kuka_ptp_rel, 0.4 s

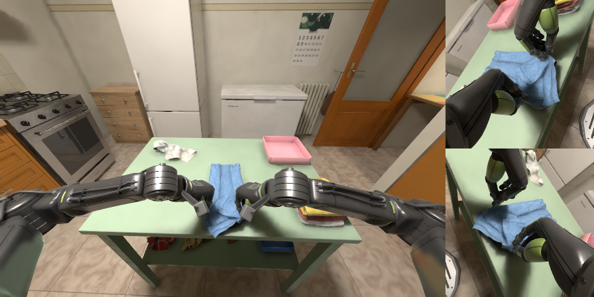R joints 69 42 -72 131 55 -79 51, 383 -63 860, -6 0 -100, 82 57 -5, 0, tips 17 44 124, 24 56 125, 3 50 125, -12 46 121, -28 49 109. L joints 71 44 -74 130 58 -76 49, 389 69 859, -7 0 -100, -81 59 6, 0, tips 14 -51 119, 24 -48 125, 4 -47 124, -13 -51 122, -27 -52 109. Torso joints 324. Base. Camera 110 2 1309, 81 2 -58, 2 -100 0

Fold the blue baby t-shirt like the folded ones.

L: PTP_REL {A1 -0.61, A2 -0.32, A3 -0.37, A4 2.46, A5 -3.77, A6 -1.53, A7 3.97}
L: GRIP(30.3)
L: SET_thumb({thumb_x -1.7, thumb_y 26.4, thumb_z -0.3})
L: SET_index({index_x 1.6, index_y -22.7, index_z 2.4})
L: SET_middle({middle_x -1.2, middle_y -19.8, middle_z 1.2})
L: SET_ring({ring_x 0.0, ring_y -21.0, ring_z 0.2})
L: SET_little({little_x -1.3, little_y -20.5, little_z 0.2})
